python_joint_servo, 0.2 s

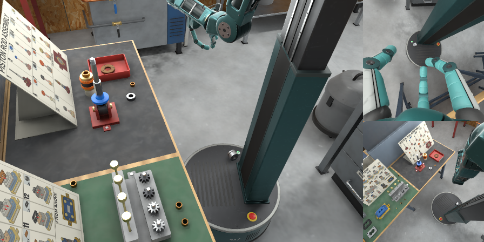R joints 49 3 93 -49 -102 -135, 149 -244 922, -48 26 -84, 43 90 3, 49, tips 0 -72 153, 12 7 153, -12 7 153. Torso joints 826. Camera 340 833 1609, -6 -68 -73, -100 4 4
arm.servo_j([0.852, 0.059, 1.632, -0.854, -1.789, -2.349])
arm.gripper.move(0.049)
arm.move_thumb(0.000, -0.072, 0.153)
arm.move_index(0.012, 0.007, 0.153)
arm.move_middle(-0.012, 0.007, 0.153)
torso.move(0.826)

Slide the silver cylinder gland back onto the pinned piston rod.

arm.servo_j([0.960, 0.091, 1.506, -0.866, -1.798, -2.287])
arm.gripper.move(0.042)
arm.move_index(0.007, 0.004, 0.152)
arm.move_middle(-0.007, 0.004, 0.152)
